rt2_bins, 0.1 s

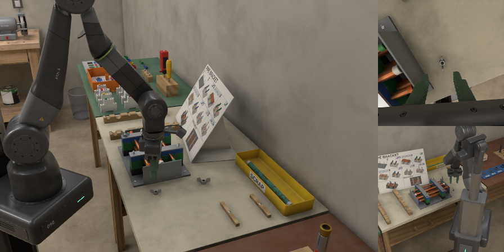R 362 204 93, -1 0 -100, 42 -91 -1, 42. Base. Camera 851 -603 724, -37 81 -45, 91 42 2

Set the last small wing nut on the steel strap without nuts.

0 129 127 121 128 128 128 157 128 128 128
